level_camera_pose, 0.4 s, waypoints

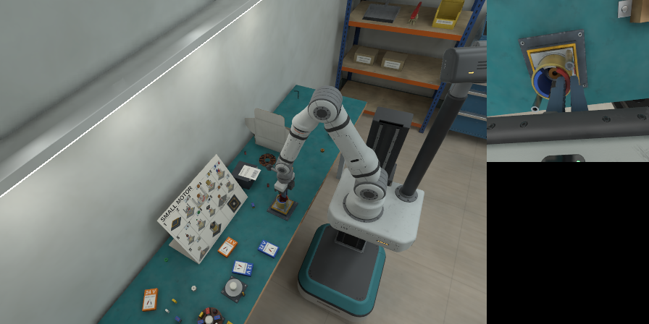R 74 1183 840, 0 100 0, 58 0 81, 7. Base. Camera 1273, -8 74 67, 99 11 0
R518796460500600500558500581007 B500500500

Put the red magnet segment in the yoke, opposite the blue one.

R518795460500600500558500581000
